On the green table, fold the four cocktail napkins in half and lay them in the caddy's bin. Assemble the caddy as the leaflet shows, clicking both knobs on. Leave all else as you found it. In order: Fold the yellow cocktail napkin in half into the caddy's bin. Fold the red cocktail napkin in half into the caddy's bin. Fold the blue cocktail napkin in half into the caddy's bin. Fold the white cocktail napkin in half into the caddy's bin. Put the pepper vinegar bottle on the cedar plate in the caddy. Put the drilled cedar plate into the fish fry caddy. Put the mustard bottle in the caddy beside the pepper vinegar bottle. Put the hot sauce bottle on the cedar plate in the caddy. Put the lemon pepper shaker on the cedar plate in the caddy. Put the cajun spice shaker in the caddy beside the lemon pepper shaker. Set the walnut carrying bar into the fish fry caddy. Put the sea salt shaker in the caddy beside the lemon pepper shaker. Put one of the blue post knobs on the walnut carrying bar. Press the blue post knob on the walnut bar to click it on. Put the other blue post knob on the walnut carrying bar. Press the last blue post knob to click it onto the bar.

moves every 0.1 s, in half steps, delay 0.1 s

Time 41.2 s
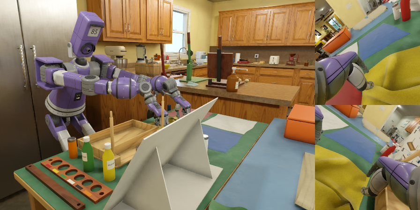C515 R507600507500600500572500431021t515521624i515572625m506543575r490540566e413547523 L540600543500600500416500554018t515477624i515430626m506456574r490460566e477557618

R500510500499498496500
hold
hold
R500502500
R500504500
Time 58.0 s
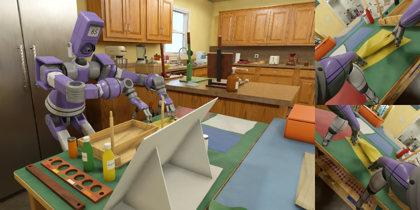C515 R478602544496600502589504456096t515488622i521606624m503607625r488607621e399553505 L514602568497600503440496580096t515512623i521396625m504393625r488394622e474559656

R492506500 L487508507
R489506500m501499501 L480508509m501501501
R487506502 L476506510m501504501
R484506502 L475506511m502506502
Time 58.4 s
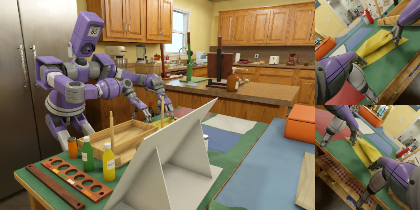C515 R477602544497600502590504456096t515488622i521606624m505611624r488607621e398553504 L511602570498600503440497580096t515512623i521395625m503389624r488394622e473559659

R484506502m499494502 L473506513m502507502
R484506502m499492502 L475506511m502509502
R484506502 L475506511
R484506502m498490502 L475506511m502511503
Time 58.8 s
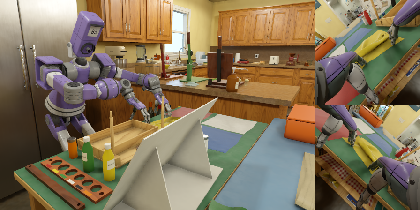C515 R474602545497600502590504456096t515488622i521606624m505611624r488607621e397553503 L506602572498600503440497580096t515512623i521395625m504389624r488394622e472559662

R484506502m498489502 L473508513m502511503
R484508502m498489502 L473508513m502511503
R484508502m499489502 L473506513m502512502
R482508502m499489502 L473508513m502513502
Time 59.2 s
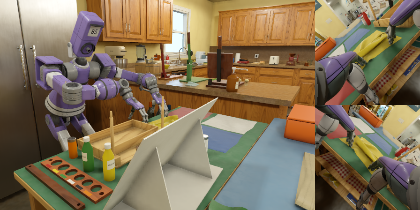C515 R472602545497600502590503456096t515487622i521606624m504609625r488607621e396554502 L502602574499600502440497580096t515512623i521395625m504391625r488394622e470558666

R482508502m499488502 L475508511
R483508503 L475508511m501512502
R484508502m499488502 L473508513
R483508503 L472508514
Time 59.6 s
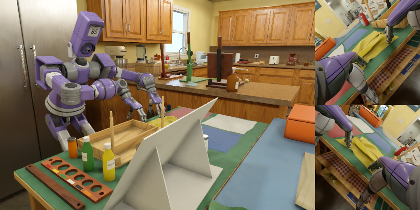C515 R469602545497600502590503456096t515487622i521606624m504608625r488607621e394554501 L497602576499600502440497580096t515512623i521395625m504394626r488394622e469557668

R482508502m500488502 L473508513
R484508502 L477508511m501510501
hold
Rm500488501
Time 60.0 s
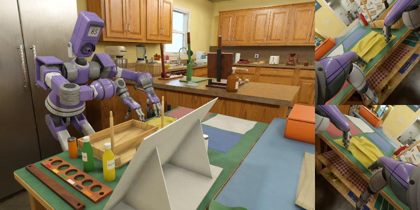C515 R467602545497600502590503456096t515488622i521606624m504607625r488607621e393554500 L493602578499600502440497580096t515512623i521395625m504395625r488394622e468556671

hold
Lm500508501
hold
Lm500507501
Rm499491502
hold
Lm501507501
Lm501506501
Rm500491502
hold
Rm500492502
hold
R496508501 Lm500506501
hold
Rm500492501 Lm500505501
hold
Rm500492501
Rm500493501 Lm501505502
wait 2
L496508501m501504501
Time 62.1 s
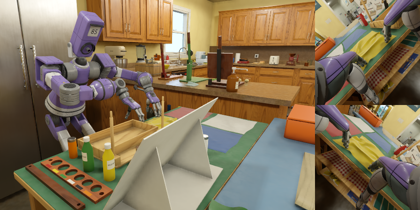C515 R467602545497600502590503456096t515488623i521606624m504606625r488607621e394554500 L493602578498600503440497580096t515512623i521395625m504394626r488394622e468556671

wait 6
Rm500493501
hold
hold
Rm500494501
Lm501504500
hold
hold
R499492499 L499492499504500504500
R500478497503502506500 L501478496506500506500
R507472493503504506500m500498501 L510470490504498504500m500502501
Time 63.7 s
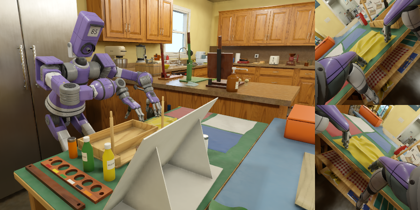C515 R467600545496600502589505455096t515488623i521606624m504601626r488607621e394553500 L493600578497600504440494580096t515512623i521395625m505397625r488394622e469556670

R514474489501504504500m500504499 L517472486503494503500m499497500
R528478474500504503500m500505499 L535478476501492501500
R544480462500506500500m500504499 L551482463501490501500
R560486447500508500500e516482510 L568486451500488500500
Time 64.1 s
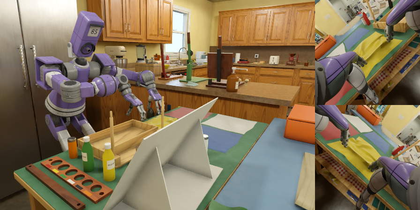C515 R472595540494600503588507452096t515488623i521606624m504605625r488607621e396550501 L500595573495600506436492577096t515512623i521395625m504395626r488394622e472557662

R570492437500508500500m500501500e521482515 L575490444500488500500m500499500
R573498437500508500500e524486521 L576498443500490500500
R570504440499508499500 L573504440499492499500
R565510449499506499500 L566512444500492497500
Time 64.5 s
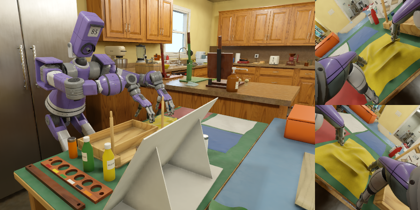C515 R487594528493600504585508447096t515488623i521606624m504606625r488607621e401548505 L515594561493600505431491572096t515512623i521395625m504394626r488394622e477560646

R558516456499506499500 L556516452500494497500
R544520467 L544520464500496497500
R531522474500504497500 L531522474499496499500
R521526481 L524526481e500500477
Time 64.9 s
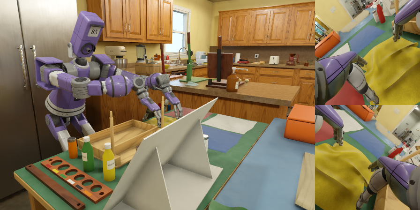C515 R496598520493600504583508445096t515488623i521606624m504606625r488607621e406549512 L524598553493600505428491569096t515512623i521395625m504394626r488394622e477561634

R515528487 L515526487
R508520494 L510518493500500497500
hold
Rm500502500 L500506500
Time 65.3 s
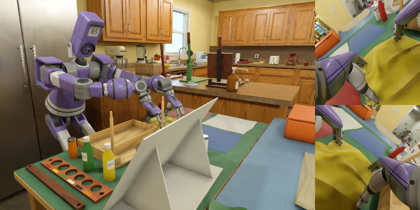C515 R498601519494600504583507444096t515488623i521606624m504605625r488607621e407550514 L526601551494600505428493569096t515512623i521395625m504395626r488394622e477561632

hold
hold
Lm500498499
Rm501502500 Lm500497499
Rm501503500
R500506500 L501506501m500497500
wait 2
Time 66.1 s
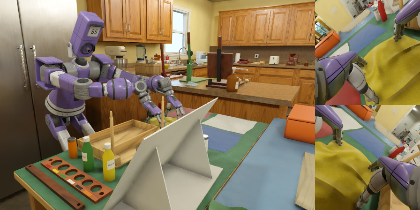C515 R498601519495600503583506444096t515488623i521606624m504605625r488607621e406550513 L526601551495600504428493569096t515512623i521395625m504395625r488394622e477561632

L500508500m500497500
Rm501504500 Lm500496500
R506506497 L504508499
R511508491 L513508496
R517508486 L518508490
R518508481m501506499 L523510489m499494500
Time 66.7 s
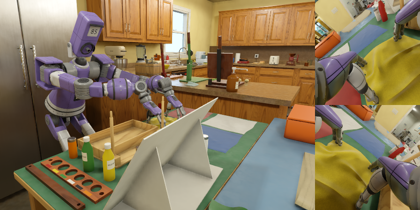C515 R500601518495600503583506444096t515488623i521606624m504603626r488607621e408550515 L528601550495600504428494569096t515512623i521395625m505396625r488394622e477561630

R518508481m500508499 L523510489m499493500
R518508481m500509499 L521510490
R520508483m499509499 L521510490m499490499
R520510483m499510499 L521510490
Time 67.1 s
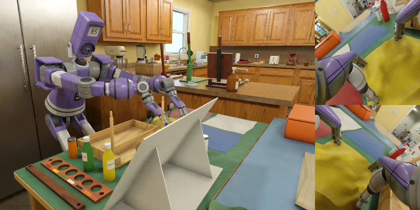C515 R503601515495600504583506444096t515488623i521606624m505604626r488607621e410549519 L532601548495600504428494569096t515512623i521395625m505397626r488394622e477560626

R518510481 L523510489m498489498
R518508479m499510498 L523510489m498489498
R518508481m499510498 L523510489m498489498
R520508483 L521510490
